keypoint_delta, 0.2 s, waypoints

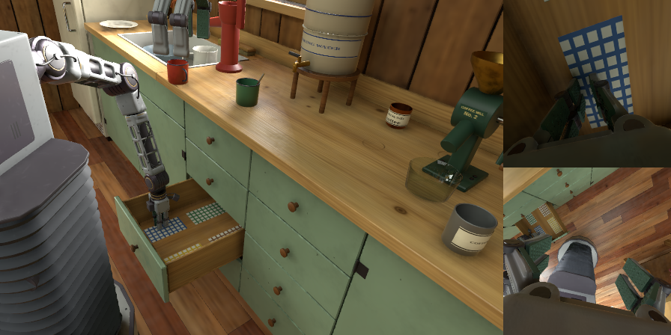R -97 142 568, 0 100 0, -13 0 -99, 112. L -314 1040 1121, 1 100 0, 61 0 -79, 19. Camera 1366, 4 54 84, 100 -8 0

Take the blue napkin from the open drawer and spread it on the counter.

R500500500 L500500500494500507505500493
